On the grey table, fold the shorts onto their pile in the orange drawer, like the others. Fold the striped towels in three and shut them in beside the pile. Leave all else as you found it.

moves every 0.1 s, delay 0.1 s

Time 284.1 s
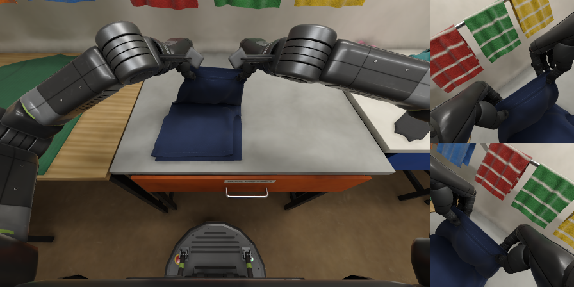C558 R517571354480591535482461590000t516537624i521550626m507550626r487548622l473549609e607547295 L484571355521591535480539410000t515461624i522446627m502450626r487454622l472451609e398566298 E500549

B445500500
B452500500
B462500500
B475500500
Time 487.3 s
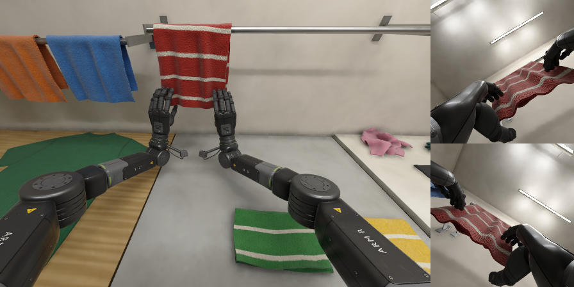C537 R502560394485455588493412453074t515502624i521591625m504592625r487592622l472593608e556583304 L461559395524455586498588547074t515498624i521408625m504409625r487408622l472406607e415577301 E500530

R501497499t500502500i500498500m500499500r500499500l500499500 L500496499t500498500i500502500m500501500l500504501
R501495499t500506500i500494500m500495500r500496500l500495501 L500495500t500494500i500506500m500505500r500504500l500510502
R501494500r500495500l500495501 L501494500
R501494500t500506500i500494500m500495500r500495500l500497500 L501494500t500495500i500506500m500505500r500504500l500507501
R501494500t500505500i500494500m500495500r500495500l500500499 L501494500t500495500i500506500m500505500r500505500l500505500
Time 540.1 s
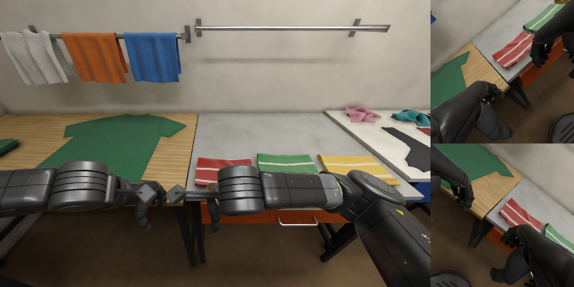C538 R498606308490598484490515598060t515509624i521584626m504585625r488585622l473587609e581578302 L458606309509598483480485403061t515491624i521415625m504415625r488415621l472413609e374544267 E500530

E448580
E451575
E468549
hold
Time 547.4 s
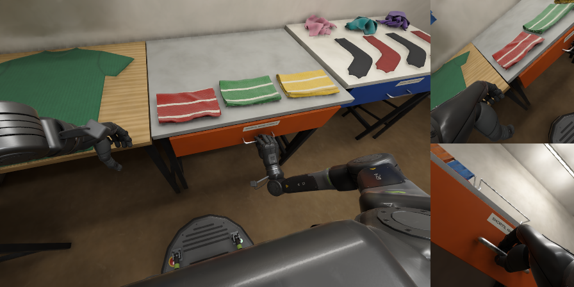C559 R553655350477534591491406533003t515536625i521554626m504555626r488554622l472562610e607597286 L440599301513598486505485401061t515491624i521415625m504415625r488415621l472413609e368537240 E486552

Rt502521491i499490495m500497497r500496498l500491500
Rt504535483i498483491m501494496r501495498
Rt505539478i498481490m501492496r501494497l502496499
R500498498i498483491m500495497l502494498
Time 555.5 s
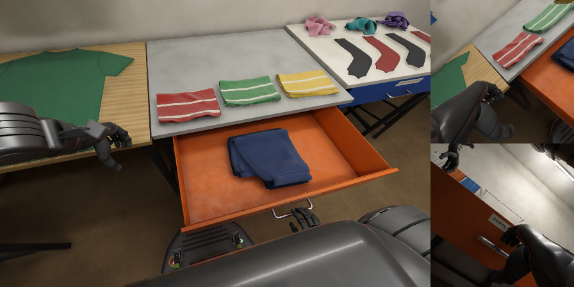C558 R575655266474548584485412546065t515507625i521587625m504587625r488588622l473587610e626590239 L439599301513598486505486401061t515491624i521415625m504415625r488415621l472413609e368537240 E486552

R503499490495497499500
R502499493496498499500
R501499496498499499500
R500499499
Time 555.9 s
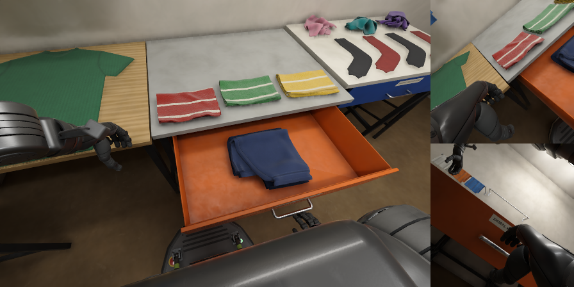C558 R576655262471554579482416551065t515507625i521587625m504587625r488588622l473587610e628587240 L439599301513598486505486401061t515491624i521415625m504415625r488415621l472413609e368537240 E486552

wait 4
R499500502
hold
hold
hold
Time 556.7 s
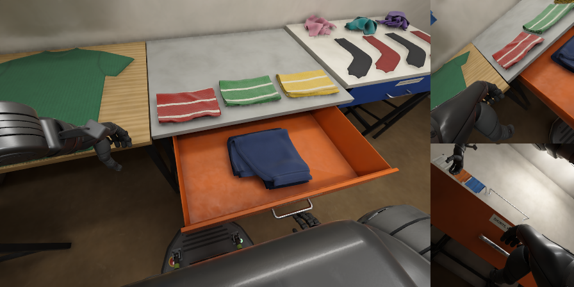C558 R576655262471554579482416551065t515507625i521587625m504587625r488588622l473587610e628587240 L439599301513598486505486401061t515491624i521415625m504415625r488415621l472413609e368537240 E486552

R503487498497493498500
R507475495494485496500
R510468494493482494500
R510467495494482494500
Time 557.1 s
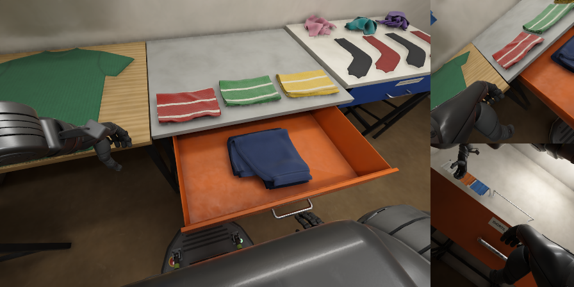C558 R577650260465558574474418552065t515507625i521587625m504587625r488588622l473587610e631580244 L439599301513598486505486401061t515491624i521415625m504415625r488415621l472413609e368537240 E486552

R510466496495482494500
R510463497496482494500
R510460498498482493500
R510458499500483492500
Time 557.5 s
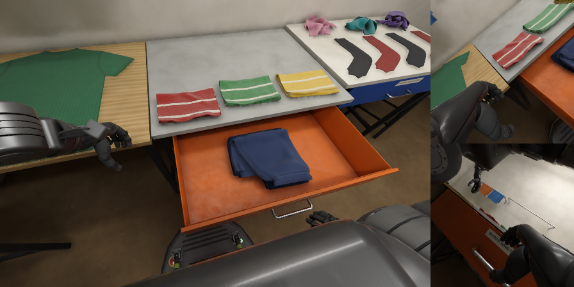C559 R581637257454567558454426549065t515507625i521587625m504587625r488588622l473587610e634560258 L439599301513598486505486401061t515491624i521415625m504415625r488415621l472413609e368537240 E486552

R512455502503486492500
R513454507506491493500
R510463519511499496500
R504474531515506500500
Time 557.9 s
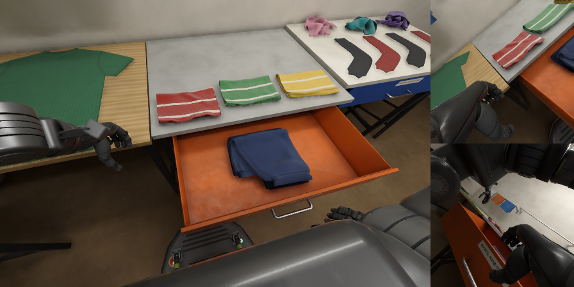C559 R586619258451571551437431536065t515507625i521587625m504587625r488588622l473587610e630541273 L439599301513598486505486401061t515491624i521415625m504415625r488415621l472413609e368537240 E486552

R499483540517510502500
R496488543517511502500
R494490546516511502500
R492492548515511501500
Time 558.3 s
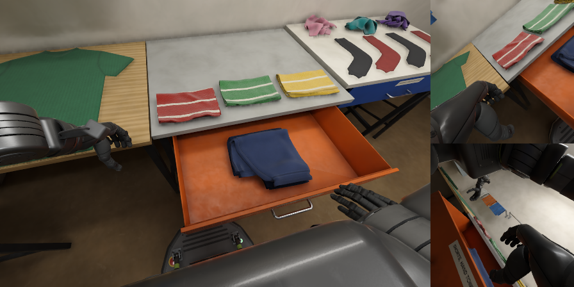C559 R587610274458558570440424527065t515507625i521587625m504587625r488588622l473587610e628536275 L439599301513598486505486401061t515491624i521415625m504415625r488415621l472413609e368537240 E486552

R490494550513512499500
R489495549510511498500
R487497550507511497500
R484499550504511496500
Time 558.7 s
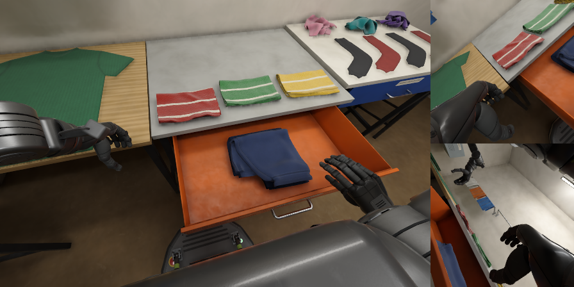C559 R584607295470543585444420521065t515507625i521587625m504587625r488588622l473587610e628534274 L439599301513598486505486401061t515491624i521415625m504415625r488415621l472413609e368537240 E486552

R482500549501512496500
R480500549499512496500
R479500548498511496500
R477500548497511495500
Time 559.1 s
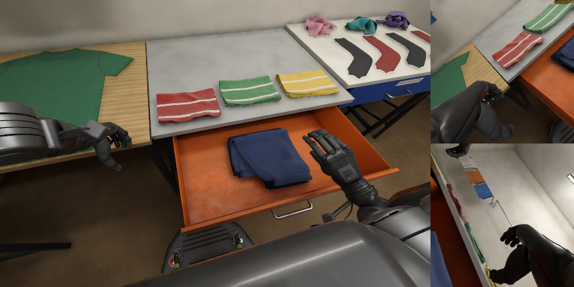C559 R577607316487542590443422528065t515507625i521587625m504587625r488588622l473587610e629535272 L439599301513598486505486401061t515491624i521415625m504415625r488415621l472413609e368537240 E486552

R476500547496511496500
R475500547495511496500
R473500547494510496500
R471499546493509497500
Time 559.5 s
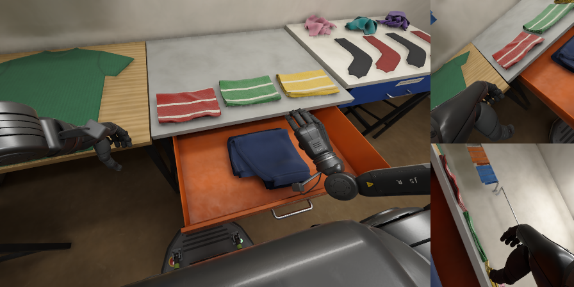C559 R569607336504546589444428541065t515507625i521587625m504587625r488588622l473587610e632545269 L439599301513598486505486401061t515491624i521415625m504415625r488415621l472413609e368537240 E486552

R466497540491507498500
R459494532489505499500
R453489521487501500500
R448485514486498500500
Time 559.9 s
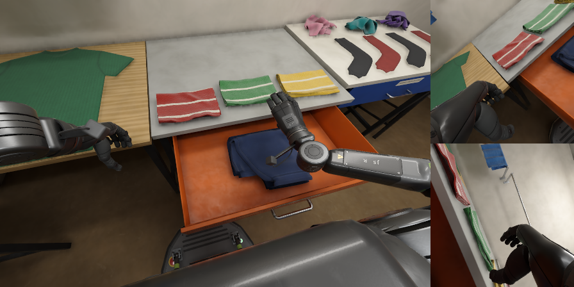C559 R556607353516556581447435555065t515507625i521587625m504587625r488588622l473587610e630572267 L439599301513598486505486401061t515491624i521415625m504415625r488415621l472413609e368537240 E486552

R447484508486497500500
R446484504486496501500e459530545
R447483502485495500500
R449483501485494499500
